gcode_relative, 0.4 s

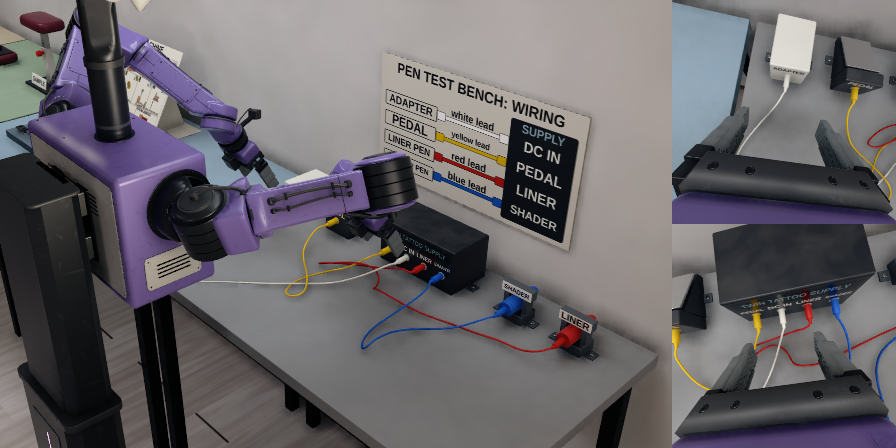R 561 -155 114, 51 1 -86, 2 -100 0, 80. L 521 238 138, 50 1 -86, 2 -100 0, 94. Base. Camera -531 -1237 1023, 58 65 -49, 75 -66 0

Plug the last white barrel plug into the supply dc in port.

T1 G91 G1 X-13.1 Y-0.4 Z8.4 A0.1 B0.3 C0.1 S94.0
